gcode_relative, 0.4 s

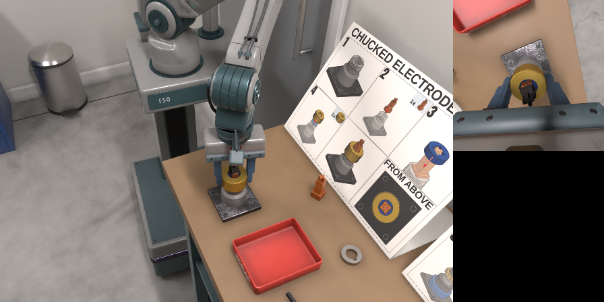R 601 -1 79, 0 0 -100, -20 -98 0, 52. Base. Camera 1122 -185 712, -67 22 -71, 31 95 -1

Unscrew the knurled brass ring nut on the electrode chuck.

G91 G1 X0.0 Y0.1 Z0.0 A-0.3 B0.3 C32.9 S36.9
